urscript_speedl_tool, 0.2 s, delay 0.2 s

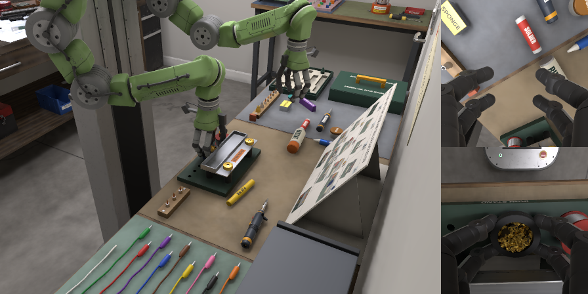R -27 653 955, 2 100 0, 47 -1 88, 38, tips 20 -25 145, 18 28 145, -18 28 145, -18 -26 145. L 237 555 1153, 0 100 0, 47 0 -88, 47, tips 18 31 147, 18 -32 147, -18 -32 147, -18 32 146. Base. Camera 1551, 0 56 83, 100 -1 0

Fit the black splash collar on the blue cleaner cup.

speedl(in_tool([-0.002, 0.004, -0.028, 0.00, 0.00, 0.00]), a=5) # right
rq_move(209) # right
set_thumb([0.000, 0.000, 0.000]) # right
set_index([0.000, 0.000, 0.000]) # right
set_middle([0.000, 0.000, 0.000]) # right
set_ring([0.000, 0.000, 0.000]) # right
speedl(in_tool([0.003, 0.003, 0.002, 0.01, -0.01, 0.00]), a=5) # left
rq_move(159) # left
set_thumb([0.000, 0.000, 0.000]) # left
set_index([0.000, 0.000, 0.000]) # left
set_middle([0.000, 0.000, 0.000]) # left
set_ring([0.000, 0.000, 0.000]) # left
set_base([0.000, 0.000, 0.00])
